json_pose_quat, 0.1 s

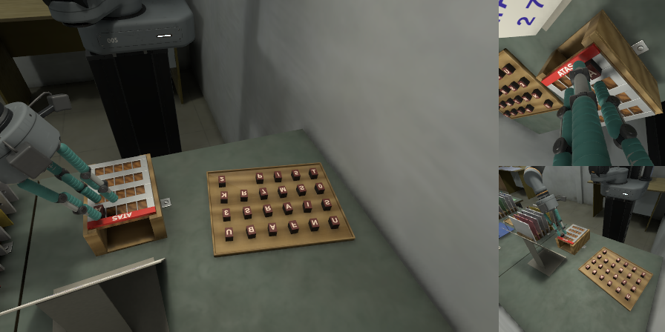R 603 -91 118, 1 40 -92, -1 -92 -40, 31. Camera 1000 28 562, -65 27 -71, 34 94 5
{"arm": {"position": [0.603, -0.091, 0.118], "rotation": [0.202, -0.979, 0.004, -0.005], "gripper": 0.031}}

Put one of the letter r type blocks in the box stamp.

{"arm": {"position": [0.601, -0.069, 0.135], "rotation": [0.202, -0.979, 0.013, -0.007]}}
